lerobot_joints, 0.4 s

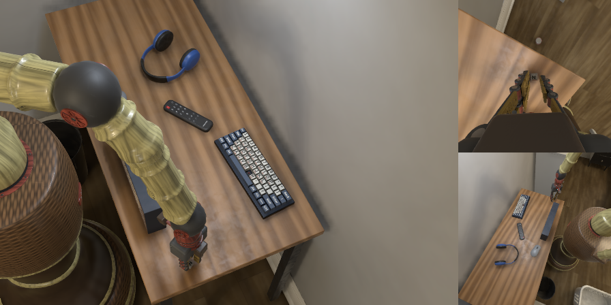R joints 25 26 45 90 1 18 17, 484 -206 40, 0 0 -100, -68 -73 0, 24. Torso joints 283. Base. Camera 456 -691 1401, 11 51 -85, 99 -13 5
{"j1.pos": 24.7, "j2.pos": 26.0, "j3.pos": 45.0, "j4.pos": 90.3, "j5.pos": 1.0, "j6.pos": 18.5, "j7.pos": 17.2, "grip.pos": 18, "t1.pos": 283.4, "forward.pos": 0.0, "left.pos": 0.0, "turn_left.pos": 0.0}

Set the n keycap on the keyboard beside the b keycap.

{"j1.pos": 24.5, "j2.pos": 26.2, "j3.pos": 45.1, "j4.pos": 90.2, "j5.pos": 1.0, "j6.pos": 18.3, "j7.pos": 17.4, "grip.pos": 18, "t1.pos": 283.4, "forward.pos": 0.2, "left.pos": 0.2, "turn_left.pos": 0.0}
